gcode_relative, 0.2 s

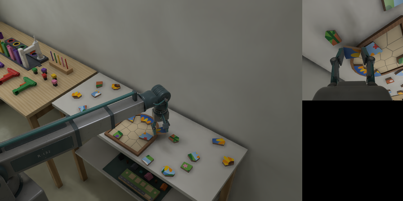R 730 -215 60, 0 0 -100, -81 58 0, 49. Base. Camera -45 -809 1116, 57 48 -66, 63 -78 -2

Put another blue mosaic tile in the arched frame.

G91 G1 X9.0 Y32.9 Z-4.9 A0.1 B0.1 C-4.3 S44.2
